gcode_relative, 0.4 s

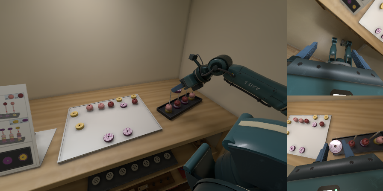R 381 -523 178, 71 1 -71, 0 -100 -1, 43. L 376 181 323, 0 0 -100, 0 -100 0, 110. Base. Head -41 31. Camera 97 -59 447, 65 -56 -51, -66 -76 0

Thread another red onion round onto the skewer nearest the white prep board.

T1 G91 G1 X6.6 Y-2.7 Z-1.0 A0.0 B0.0 C0.0 S35.0
